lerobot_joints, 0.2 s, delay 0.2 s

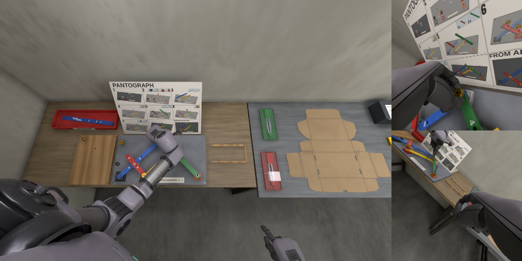R joints -38 27 131 41 -57 -34, 251 -270 166, 0 0 -100, 70 71 0, 0, tips 33 78 95, 26 110 121, 5 40 64, -11 37 59, -27 36 54. L joints -6 -1 79 -40 -70 91, 367 365 49, -1 0 -100, -21 -98 0, 17, tips 15 -31 124, 22 -63 125, 5 -63 125, -12 -43 56, -28 -40 51. Torso joints 623. Base. Head 35 68. Camera 207 33 939, 31 22 -93, 57 -82 0
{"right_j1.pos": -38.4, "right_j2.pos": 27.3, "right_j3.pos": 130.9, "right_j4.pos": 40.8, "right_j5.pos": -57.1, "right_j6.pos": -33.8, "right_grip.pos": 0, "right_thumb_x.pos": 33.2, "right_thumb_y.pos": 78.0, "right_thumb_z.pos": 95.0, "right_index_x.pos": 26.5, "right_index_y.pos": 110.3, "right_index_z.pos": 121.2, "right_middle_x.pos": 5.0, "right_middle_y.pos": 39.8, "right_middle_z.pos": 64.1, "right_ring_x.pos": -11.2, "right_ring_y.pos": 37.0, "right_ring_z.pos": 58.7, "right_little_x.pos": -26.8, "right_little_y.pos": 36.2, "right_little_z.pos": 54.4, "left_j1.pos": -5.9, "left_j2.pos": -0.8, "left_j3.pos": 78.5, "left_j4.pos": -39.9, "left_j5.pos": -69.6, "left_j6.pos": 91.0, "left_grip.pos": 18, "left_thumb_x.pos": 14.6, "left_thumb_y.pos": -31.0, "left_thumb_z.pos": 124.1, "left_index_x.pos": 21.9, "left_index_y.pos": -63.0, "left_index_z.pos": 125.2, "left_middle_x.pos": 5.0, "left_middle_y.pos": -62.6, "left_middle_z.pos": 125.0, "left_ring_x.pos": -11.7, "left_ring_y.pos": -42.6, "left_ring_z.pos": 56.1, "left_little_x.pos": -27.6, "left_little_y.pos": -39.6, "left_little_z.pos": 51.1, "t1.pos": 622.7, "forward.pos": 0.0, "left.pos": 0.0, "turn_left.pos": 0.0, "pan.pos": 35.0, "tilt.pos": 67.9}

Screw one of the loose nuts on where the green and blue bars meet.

{"right_j1.pos": -38.4, "right_j2.pos": 27.3, "right_j3.pos": 130.9, "right_j4.pos": 40.7, "right_j5.pos": -57.2, "right_j6.pos": -33.8, "right_grip.pos": 0, "right_thumb_x.pos": 32.9, "right_thumb_y.pos": 78.1, "right_thumb_z.pos": 94.4, "right_index_x.pos": 26.3, "right_index_y.pos": 110.4, "right_index_z.pos": 121.2, "right_middle_x.pos": 5.0, "right_middle_y.pos": 40.0, "right_middle_z.pos": 64.7, "right_ring_x.pos": -11.1, "right_ring_y.pos": 37.1, "right_ring_z.pos": 58.6, "right_little_x.pos": -26.6, "right_little_y.pos": 36.2, "right_little_z.pos": 54.4, "left_j1.pos": -16.5, "left_j2.pos": 8.1, "left_j3.pos": 89.7, "left_j4.pos": -15.3, "left_j5.pos": -41.8, "left_j6.pos": 38.5, "left_grip.pos": 2, "left_thumb_x.pos": 17.9, "left_thumb_y.pos": -59.7, "left_thumb_z.pos": 112.5, "left_index_x.pos": 21.0, "left_index_y.pos": -46.8, "left_index_z.pos": 119.4, "left_middle_x.pos": 5.0, "left_middle_y.pos": -48.5, "left_middle_z.pos": 118.9, "left_ring_x.pos": -11.6, "left_ring_y.pos": -42.7, "left_ring_z.pos": 56.0, "left_little_x.pos": -27.4, "left_little_y.pos": -39.7, "left_little_z.pos": 51.0, "t1.pos": 622.6, "forward.pos": 0.2, "left.pos": -0.2, "turn_left.pos": 0.0, "pan.pos": 35.0, "tilt.pos": 67.9}
